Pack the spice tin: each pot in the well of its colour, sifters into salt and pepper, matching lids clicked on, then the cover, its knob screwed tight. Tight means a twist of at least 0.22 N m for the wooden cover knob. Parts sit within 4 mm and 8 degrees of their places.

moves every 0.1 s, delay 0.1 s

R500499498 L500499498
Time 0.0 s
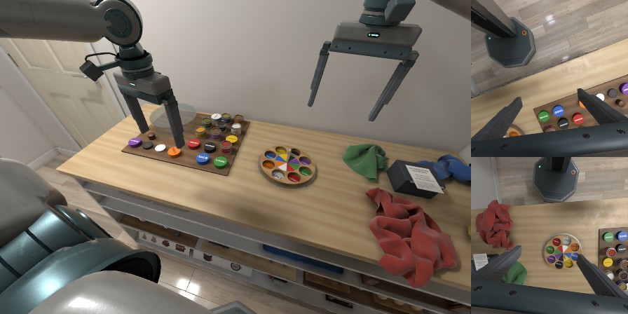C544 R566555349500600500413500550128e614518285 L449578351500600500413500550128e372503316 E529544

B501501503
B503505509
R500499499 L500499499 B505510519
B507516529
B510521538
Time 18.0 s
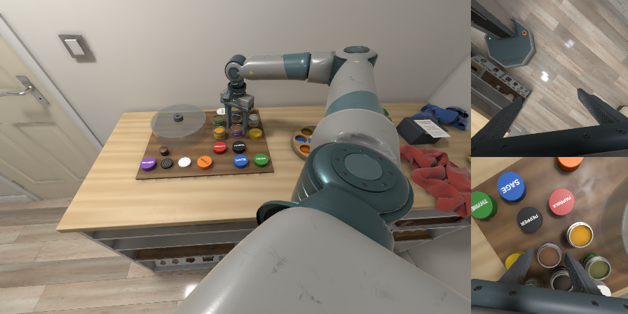C548 R504631407500600500416500555070e581551375 L370576201500600500436500423128e391501118 E449549

R500500498500500500460
R500499498500500500460
R500499499500500500460
R500499499500500500490
R501497499500500500490
R501487499500500500490
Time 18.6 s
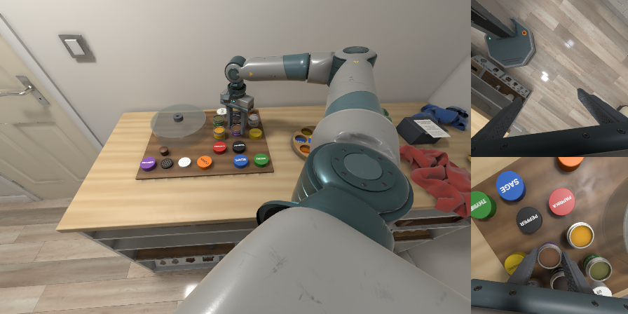C548 R503632407500600500416500555054e581551375 L370576201500600500436500423128e391501118 E449549

R504477499
R521472501
R541474503
R559481504
R568488505
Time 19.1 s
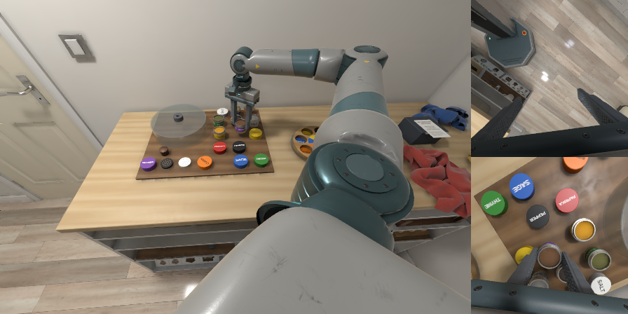C548 R511624408500600500416500554054e586550373 L370576201500600500436500423128e391501118 E449549

R572493505
R572496504
R572497504e544505465 Le499499502
R572498503
R573499502
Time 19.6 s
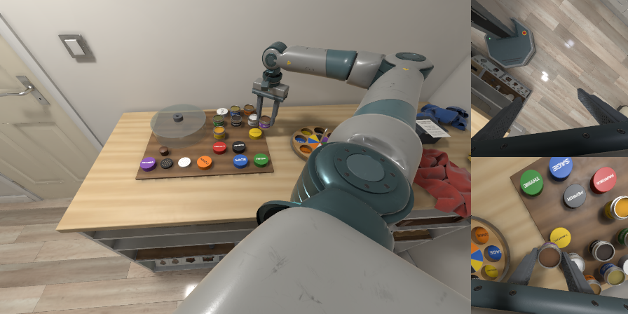C548 R535622409500600500416500554054e604550361 L370576201500600500436500423128e391501119 E449549

R573500501
R574500501
R573501500e530505465
R573501499e528504465
R573501498e526506465
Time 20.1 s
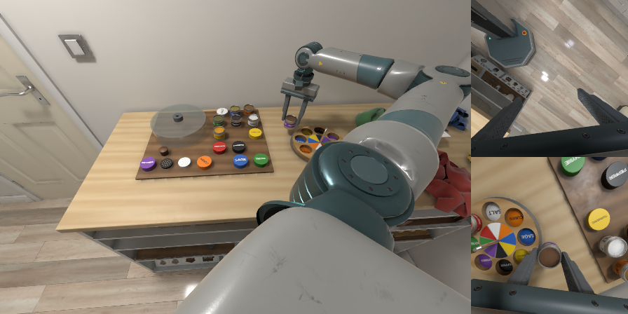C548 R566622410500600499416500554054e618552346 L370576201500600500436500423128e391501119 E449549

R573501497e523504467
R572502495500499500500e522505466
R572503492
R571504489
R565504484
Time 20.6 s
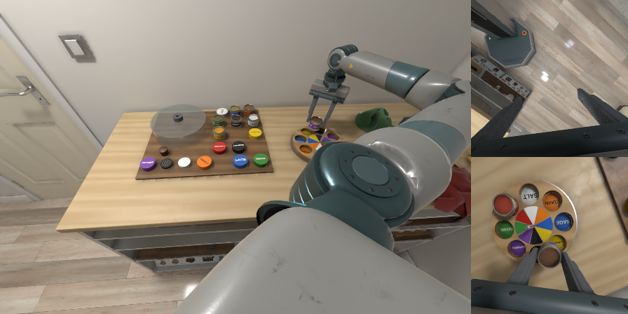C548 R594624409499600499416500554054e628554333 L370576201500600500436500423128e390501119 E449549

R556504480e517501466
R540504478e514505470
R525503479e511505475
R512502484e507501484
Re504499491
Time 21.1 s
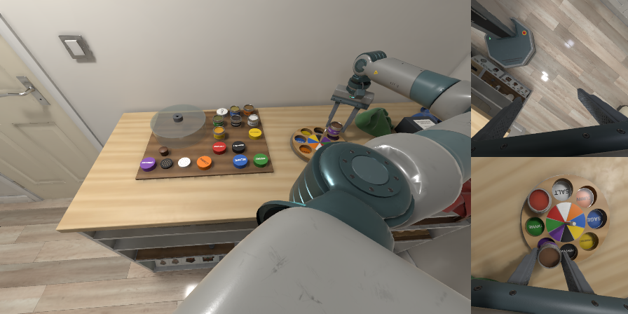C548 R611626402500600500416500554054e633555321 L370576201500600500436500423128e390501119 E449549

hold
hold
hold
hold
R500504499
R500510499
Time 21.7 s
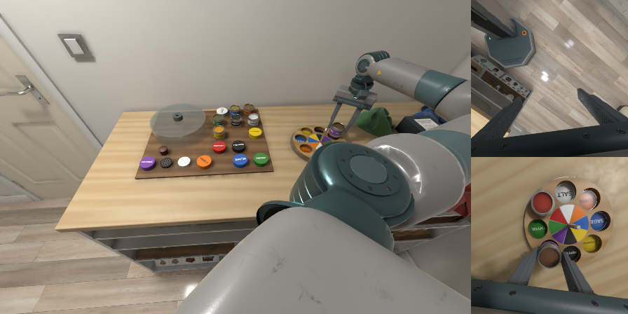C548 R612625401500600500416500554054e634554319 L370575201500600500436500423128e390501119 E449549

R500514499
R501515499
R501514499501500500500
R501513499501500500520e500505499
R500509499e500505499
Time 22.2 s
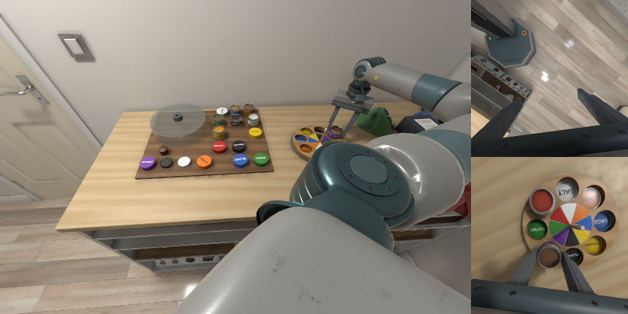C548 R612630401500600499416500554054e634555319 L370575201500600500436500423128e391501119 E449549

Re500503499
hold
R500498499
R500487499
R496475500e500495501
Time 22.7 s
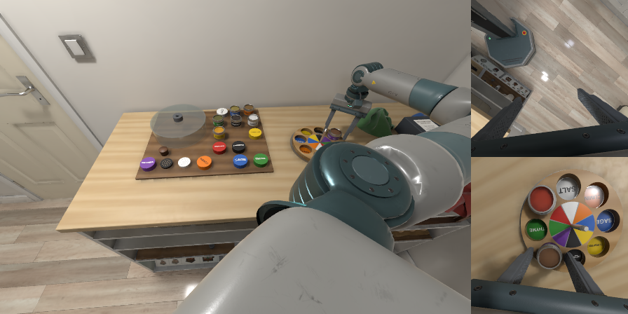C548 R612634401500600500416500554074e634557319 L370576201500600500436500423128e390501119 E449549

R479469505500502500500e496495510
R459469510500503500496e491494521
R442475515500505500500e485496532
R433481517500506500500e481496538
R430486519500506500500e477495543
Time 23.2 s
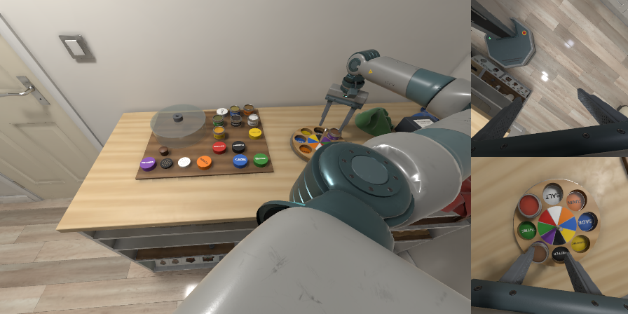C548 R603624403500600500417500556070e632555324 L370576201500600500436500423128e390501119 E449549

R428489519500506500500e474496544
R428491518500506500500e470495547
R427492518500506501500e467495547
R428494518500507501500e464494547
R428495519500507501500e461496546
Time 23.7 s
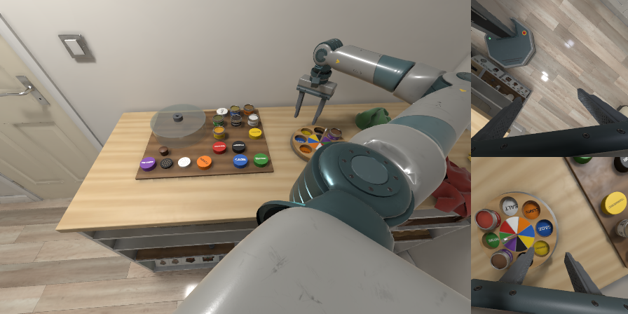C548 R575620411501600500422500563070e623553341 L370576201500600500436500423128e390501119 E449549

R428496519500507500500
R427497519500506500500
R427499518501506500500
R428501518501506501500
R433504517501506501500
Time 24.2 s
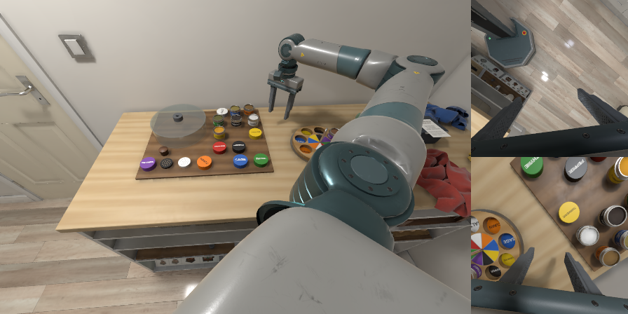C548 R547619419501600499428501570070e606551359 L370576201500600500436500423128e391501119 E449549

R441506515500505501500
R455509511500504500500
R469510507
R483508503501502500500
hold
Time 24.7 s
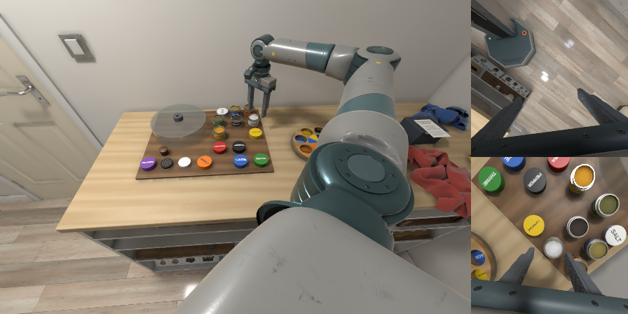C548 R526622425501600499433501574070e590550370 L370576201500600500436500423128e391501118 E449549

hold
hold
hold
R501508499
R501518499
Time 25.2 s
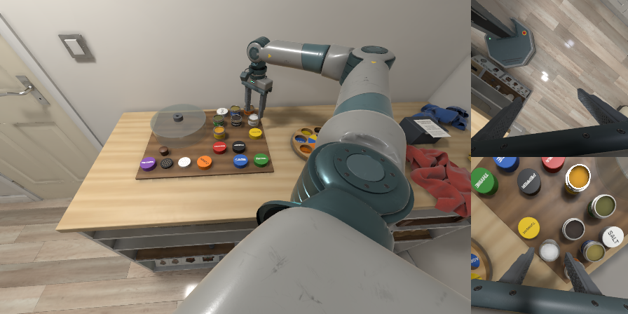C548 R524623426500600500434500575070e589550371 L370576201500600500436500423128e391501118 E449549

R501525499
R501525499
R501517499
R501509499
hold
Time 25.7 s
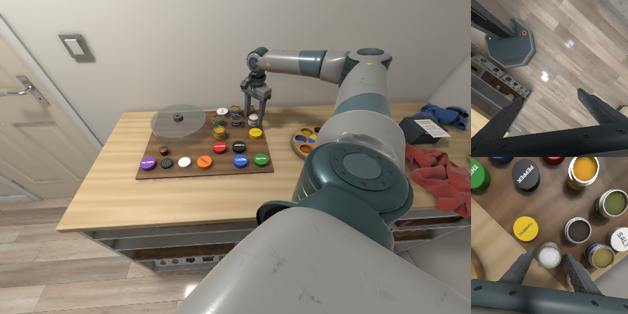C548 R524631426500600500434500575070e588551372 L370576201500600500436500423128e391501118 E449549

R500500499500500500460
R500499499500500500460
R500499499500500500460
R500499499500500500490
R501497499500500500490
R503487497500500500490
R507475493
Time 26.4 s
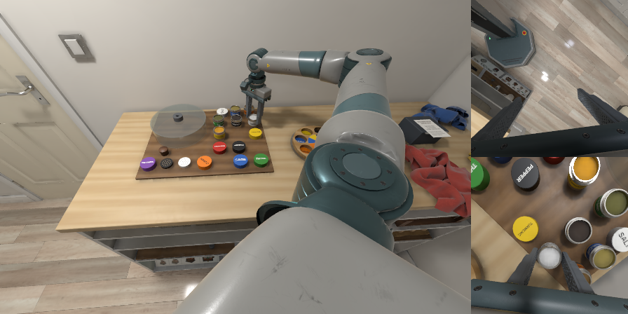C548 R524632426500600500434500575055e588551372 L370576201500600500436500423128e391501118 E449549

R521467482
R536466469
R549472459
R556478453e556502457 Le499499501
R558484451e555505453
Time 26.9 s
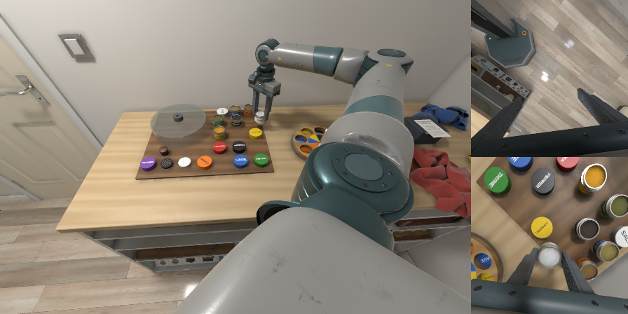C548 R533622418500600501434500575055e599550365 L370576201500600500436500423128e391501118 E449549

R559489450499501500500e554507449
R559493449e551510445
R559494449
R560495448
R560497448
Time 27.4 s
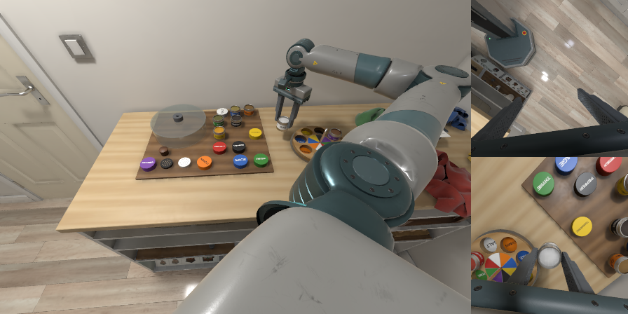C548 R555618400500600501434499575055e620553345 L370576201500600500436500423128e391501119 E449549

R560499448e540506431
R559500449e535508430
R555501453e530507432
R549502458499501500500e523506439
R539503467
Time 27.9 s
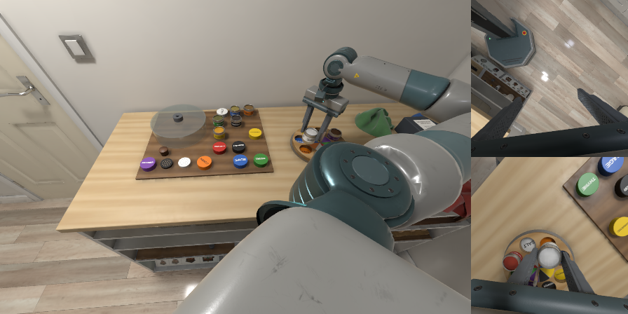C548 R577617381500600501434500575055e635556318 L370576201500600500436500423128e390501119 E449549

R528503476
R516503486
hold
hold
hold
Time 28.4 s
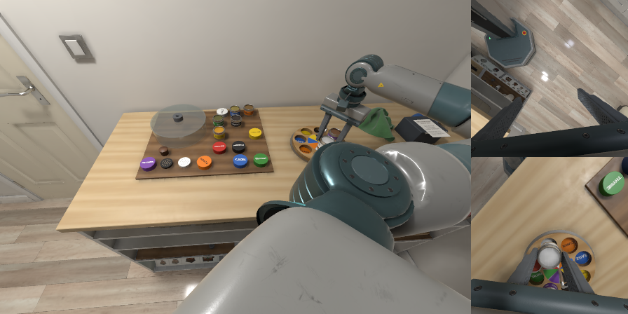C548 R588618372500600500435500576055e639556304 L370576201500600500436500423128e390501119 E449549

hold
hold
R501510499
R501520499
R501528499e500508498
R500529500e501509497
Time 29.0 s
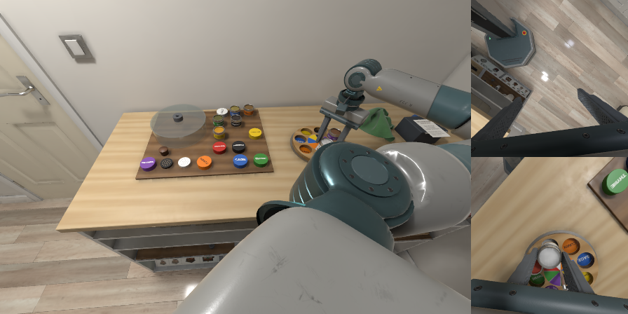C548 R588622371500600499435500576055e639556304 L370576201500600500436500423128e390501119 E449549

R500525499e500510498
R500520499
R500517499
R500515499501500500520
hold
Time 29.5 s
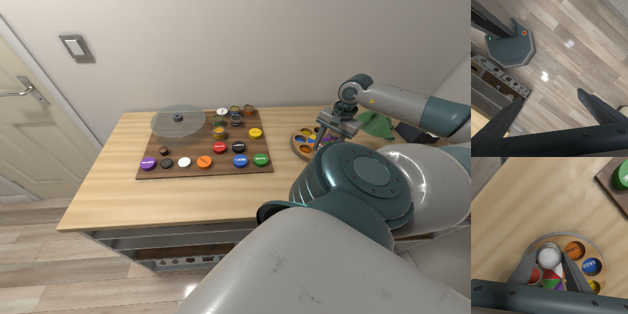C548 R588632371500600500435500576055e639559304 L370576201500600500436500423128e390501119 E449549

R500505499
hold
R500498500
R499487500
R495474501e499494505
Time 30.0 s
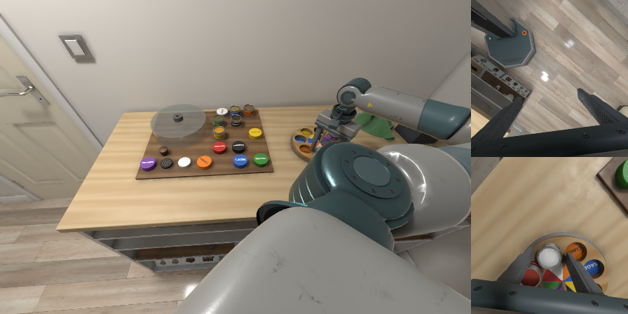C548 R588633371500600500435500576075e639560303 L370576201500600500436500423128e390501119 E449549

R477469506e494493522
R457471512499499500496e489494540
R439478518e480493560
R430483521e474495568
R427488522500499500500e468494571
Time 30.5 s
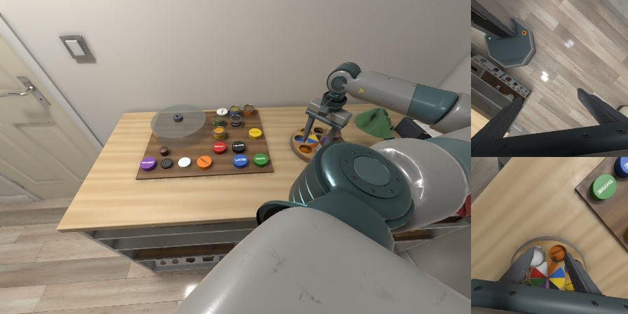C548 R578624375500600500435500576071e636558313 L370576201500600500436500423128e390501119 E449549

R426490521e464492570
R426491521e459491569
R425492520500499501500e453490568
R425493521e449491565
R425495521
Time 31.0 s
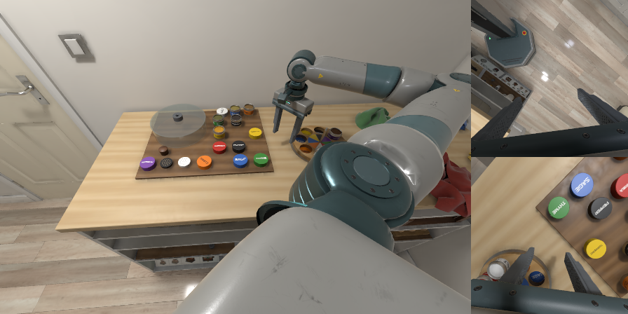C548 R547620384500600500434501575071e623554341 L370575201500600500436500423128e391501119 E449549

R425496521501499500500
R425497521
R425497521
R425498521500499501500
R425500521
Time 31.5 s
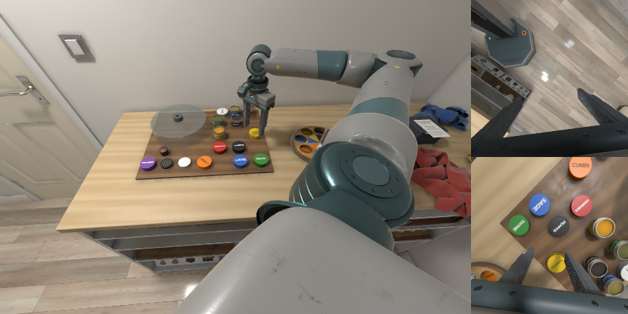C548 R518619393501600500433501574071e600550364 L370576201500600500436500423128e391501119 E449549

R426501520500498501500e430492536
R430504519e432491531
R437506517e438493525
R452509513
R467510509
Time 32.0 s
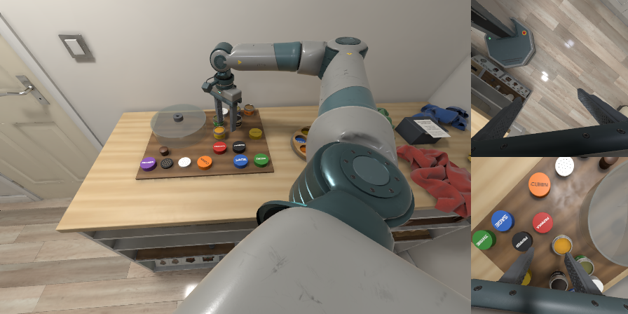C548 R491621401501600499432501573071e574547378 L370576201500600500436500423128e391501118 E449549

R483507505
R493504502
hold
hold
hold
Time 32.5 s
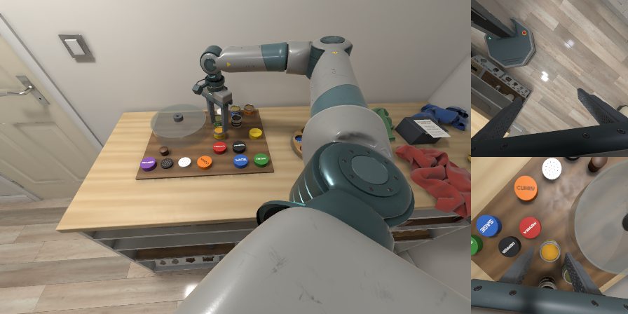C548 R484623403500600499432501573071e566547381 L370576201500600500436500423128e391502118 E449549

R500508500
R500517500
R501525500
R501525500
R501518499
hold
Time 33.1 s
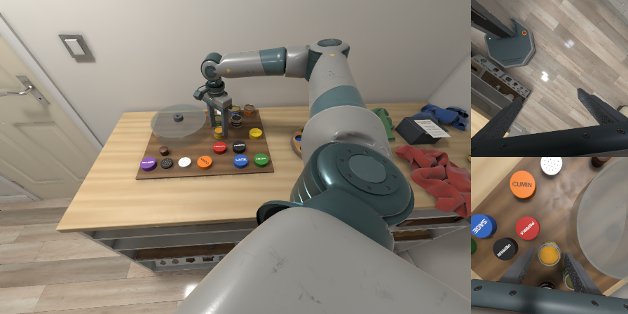C548 R484629403500600499432501573071e565549381 L370576201500600500436500423128e391502118 E449549

hold
R501501499501500500460
R501500499501500500460
R501500499500500500460
R501499500500500500490
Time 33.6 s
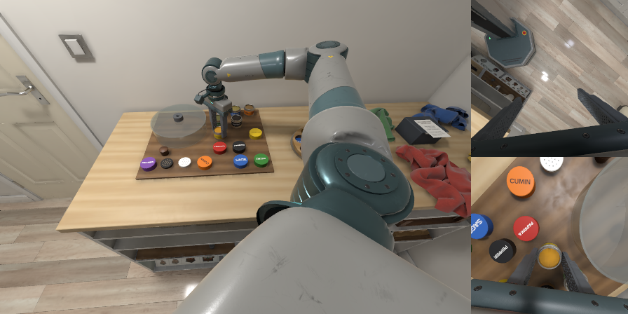C548 R484632403500600500432500573055e565550381 L370576201500600500436500423128e391502118 E449549

R502498500500500500490
R509490500500500500490
R519482500
R538477501
R555477502
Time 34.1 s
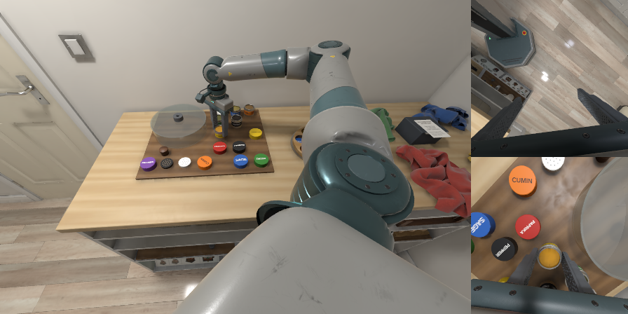C548 R486630403500600500432500573055e567550381 L370576201500600500436500423128e391502118 E449549

R569481504
R575485504
R577490504
R577493504500499500500
R578496503
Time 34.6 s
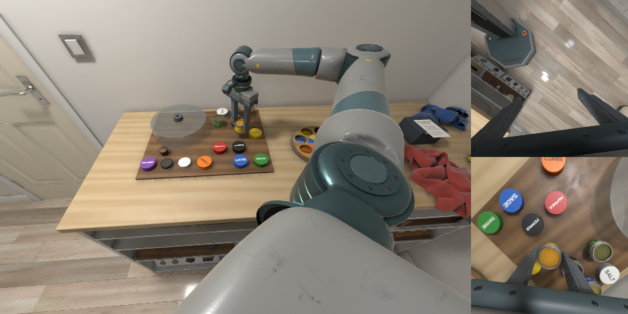C548 R510623405500600500432500573055e589550371 L370576201500600500436500423128e391502118 E449549

R579498503
R579499503e547507460
R578499504500500499500e544508460
R578500504e540508461
R578501504e537506461
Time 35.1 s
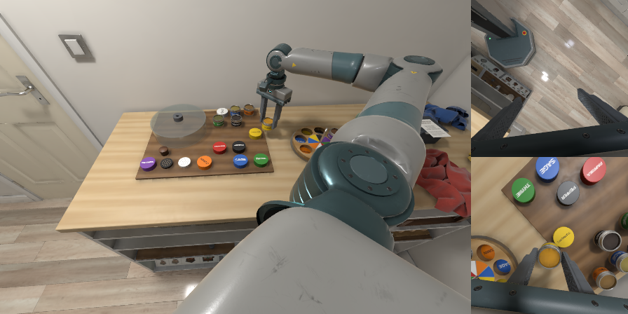C548 R540622406499600500431500572055e609551356 L370576201500600500436500423128e391501119 E449549

R578503503e533506462
R577503503e529506464
R572504502e525504467
R565505502e520503472
R551506502e515502478
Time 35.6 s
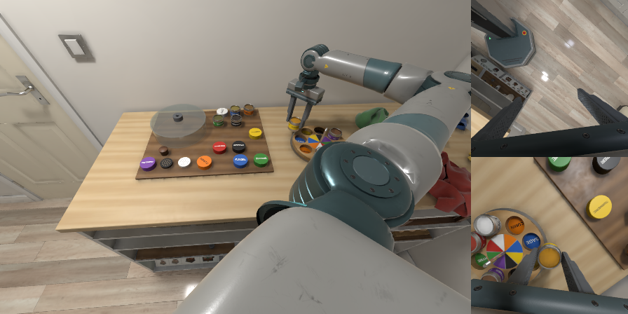C548 R570624408500600500431500572055e622554341 L370576201500600500436500423128e391501119 E449549

R536505501e509503486
R521503500500499499500e505502492
Re502500497
hold
hold
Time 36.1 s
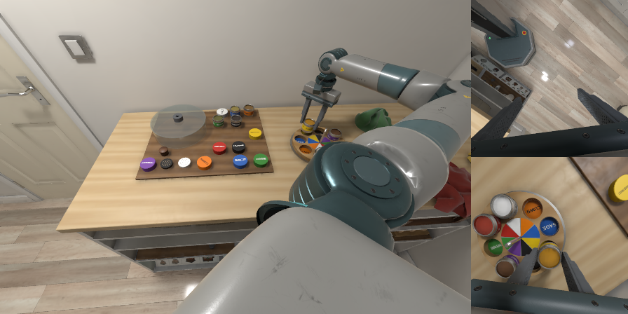C548 R584626409500600500430500572055e626555335 L370576201500600500436500423128e390501119 E449549

hold
hold
R500504499
R500510498
R500514498
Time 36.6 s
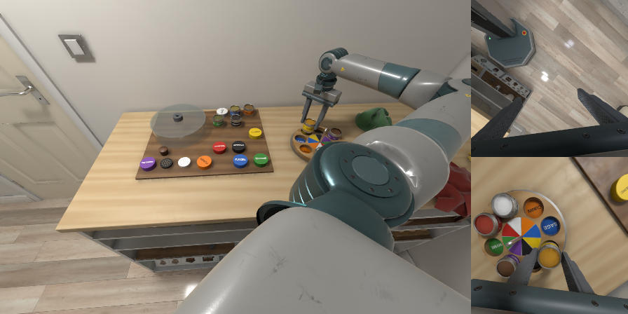C548 R584626409500600499430501572055e626554335 L370576201500600500436500423128e390501119 E449549

R501515499
R501514499
R501513499501500501520
R500509499
hold
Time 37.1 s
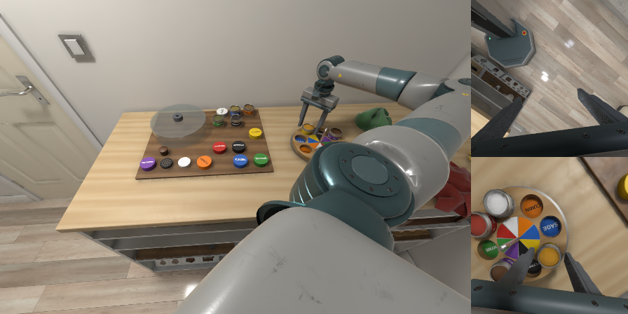C548 R585632409500600500430500572075e626554336 L370576201500600500436500423128e391501119 E449549

R500501499
R500498499
R500487499
R496476499e500501500
R479470502e492500512
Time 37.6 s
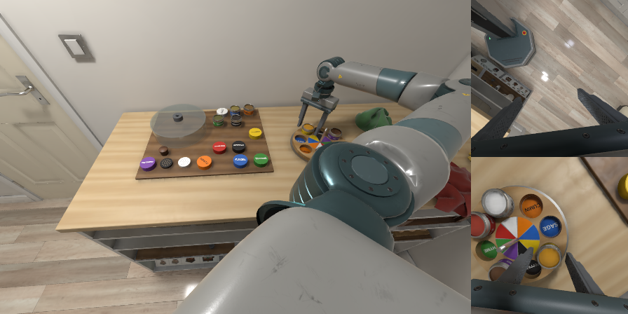C548 R585633409500600500430500572075e626554335 L370576201500600500436500423128e390501119 E449549

R458473505500500500496e485499522
R440479508e476496534
R431486510e469495541
R427490510
R426492510
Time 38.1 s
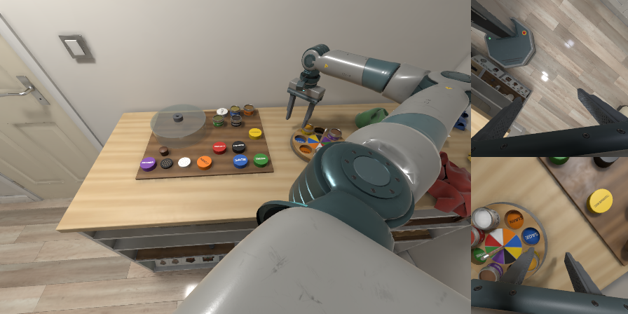C548 R569624411500600500430500572071e621554343 L370576201500600500436500423128e390501119 E449549

R427494509500499500500
R427495509
R426496509
R426497510
R426498510
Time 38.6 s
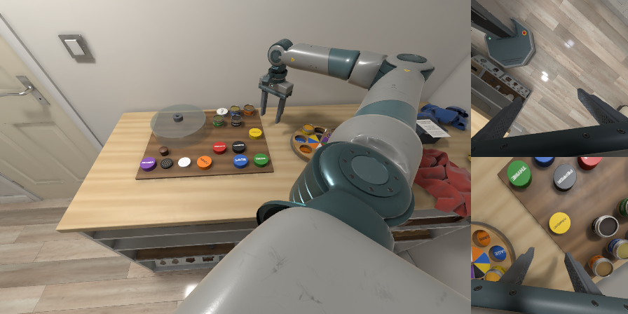C548 R538622416500600500430500571071e605551360 L370576201500600500436500423128e391501119 E449549

R426498510
R426498509
R426499509e439493531 Le499500502
R426499509
R427500510
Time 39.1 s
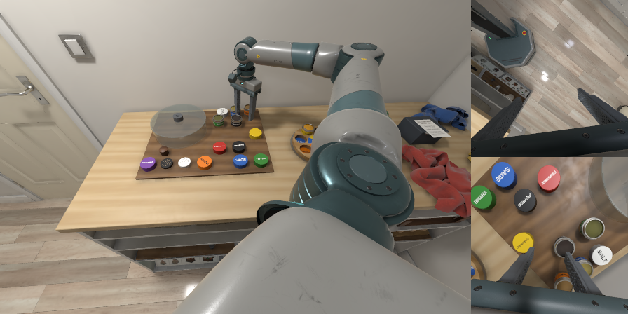C548 R509622420501600499430501571071e583549374 L370576201500600500436500423128e391501119 E449549

R432500509
R440502508
R454502506
R467502504501499501500
R481501502
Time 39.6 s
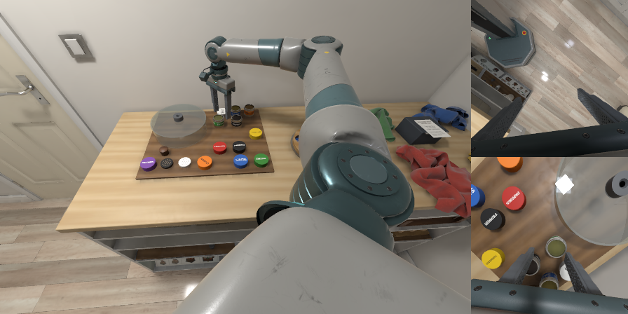C548 R487622424501600499430501571071e561547383 L370576201500600500436500423128e391502118 E449549

hold
hold
hold
R501500499500500500500
hold
R501499499
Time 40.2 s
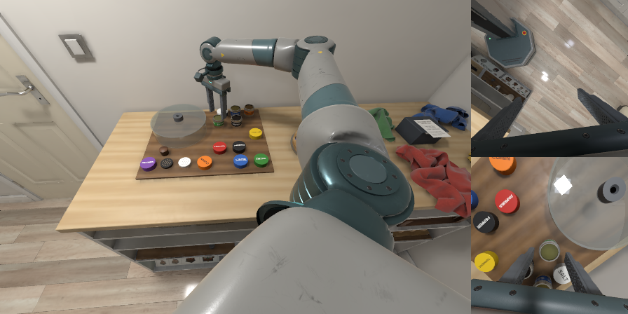C548 R482623425500600500429500571071e556548383 L370576201500600500436500423128e391502118 E449549

hold
hold
R501498499
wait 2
R501508500
R501517500
R501525500
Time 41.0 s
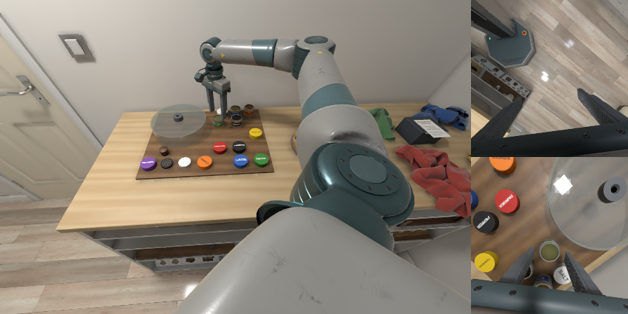C548 R482624425500600500429500571071e556548384 L370576201500600500436500423128e391502118 E449549

R501525500
R501518499
hold
R500503499
R500501499500500500460
